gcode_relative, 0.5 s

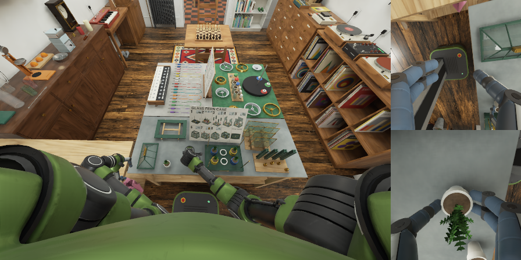R 404 58 48, 0 0 -100, -100 -5 0, 40, tips 0 -28 145, 12 29 146, -12 28 146. L 255 411 215, -14 -6 -99, 96 -26 -12, 55, tips 0 37 145, 12 -36 146, -12 -35 146. Base. Camera 99 5 986, 51 3 -86, 5 -100 0

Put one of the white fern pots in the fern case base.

T1 G91 G1 X16.7 Y-57.3 Z76.8 A0.1 B0.0 C-7.1 S24.8
T2 G91 G1 X0.0 Y0.0 Z0.0 A0.0 B0.0 C0.0 S55.3
